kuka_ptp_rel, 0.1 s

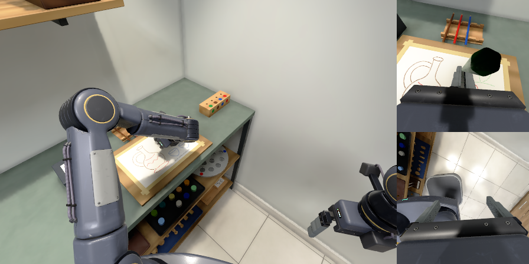R joints -16 -21 -8 126 -23 80 13, 241 -271 165, 0 0 -100, 0 -100 0, 110. L joints 5 46 19 97 -93 79 131, 554 299 40, 30 72 -63, 92 -39 0, 6. Torso joints 451. Base. Camera 51 16 627, 69 14 -71, 20 -98 0

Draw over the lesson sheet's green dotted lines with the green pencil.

L: PTP_REL {A1 -0.24, A2 0.09, A3 0.05, A4 0.04, A5 0.13, A6 0.20, A7 0.18}
L: GRIP(0.0)
